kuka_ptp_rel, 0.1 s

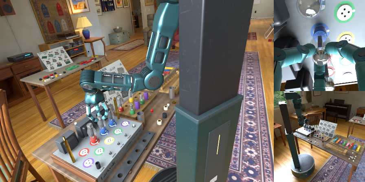R joints -73 11 97 -40 -101 -106, 252 328 162, -1 0 -100, -98 19 1, 21, tips 0 -16 151, 17 10 152, -17 10 152. Torso joints 798. Base. Camera -458 447 627, 80 -39 -45, -49 -86 -12

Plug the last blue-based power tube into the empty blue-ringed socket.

PTP_REL {A1 0.01, A2 -0.03, A3 0.41, A4 -0.04, A5 -0.26, A6 -0.24}
GRIP(7.7)
SET_thumb({thumb_x 0.0, thumb_y -12.5, thumb_z 5.5})
SET_index({index_x 17.6, index_y 10.0, index_z 9.5})
SET_middle({middle_x -17.5, middle_y 10.0, middle_z 9.5})
